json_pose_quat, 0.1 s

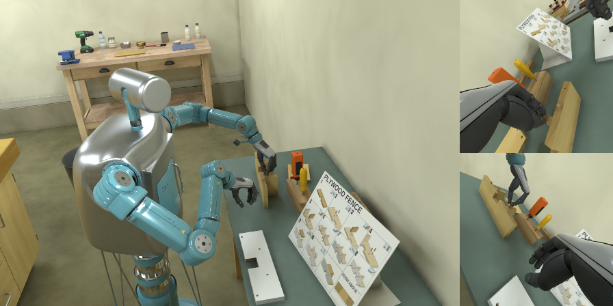R 396 76 161, 8 4 -100, 82 57 9, 18, tips 15 30 124, 24 63 126, 6 63 125. L 459 362 129, -1 -4 -100, -91 41 -1, 0, tips 15 -39 125, 24 -53 126, 7 -51 125. Base. Camera 576 -1170 1055, -16 87 -47, 99 13 -8
{"right": {"position": [0.396, 0.076, 0.161], "rotation": [0.027, 0.462, 0.886, 0.038], "gripper": 0.018, "thumb": [0.015, 0.030, 0.124], "index": [0.024, 0.063, 0.126], "middle": [0.006, 0.063, 0.125]}, "left": {"position": [0.459, 0.362, 0.129], "rotation": [0.015, 0.541, -0.841, 0.013], "gripper": 0.000, "thumb": [0.015, -0.039, 0.125], "index": [0.024, -0.053, 0.126], "middle": [0.007, -0.051, 0.125]}, "base": [0.000, 0.000, 0.000]}

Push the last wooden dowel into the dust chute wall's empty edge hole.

{"right": {"index": [0.024, 0.064, 0.125], "middle": [0.006, 0.064, 0.125]}, "left": {"position": [0.459, 0.361, 0.126], "thumb": [0.015, -0.043, 0.124], "index": [0.024, -0.051, 0.126], "middle": [0.006, -0.049, 0.125]}}
